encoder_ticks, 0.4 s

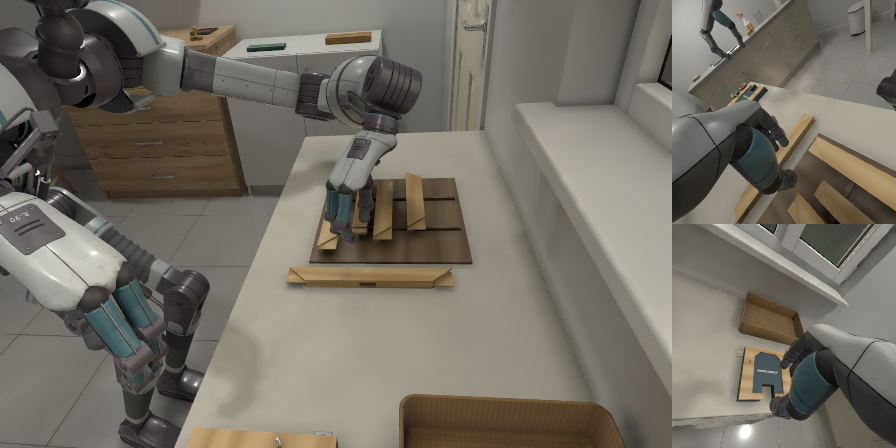R joints 89 95 -39 129 -108 76 -127, 586 -465 225, 0 0 -100, 97 -25 0, 54, tips 21 20 153, 30 95 155, 6 96 155. L joints 101 30 -58 96 97 -84 -47, 700 -17 86, 1 -1 -100, 30 96 -1, 44, tips 21 -25 153, 30 -90 154, 5 -90 154. Torso joints 291. Camera 902 -680 548, -28 78 -55, 96 28 -9
3064,3123,1600,3521,821,2915,601,54,21,20,153,30,95,155,6,96,155,3192,2386,1384,3143,3151,1093,1510,44,21,-25,153,30,-90,154,5,-90,154,291

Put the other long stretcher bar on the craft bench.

3063,3123,1599,3522,820,2915,601,54,22,20,153,30,94,155,6,96,155,3201,2413,1374,3139,3279,898,1202,45,22,-25,153,30,-90,154,5,-90,154,292
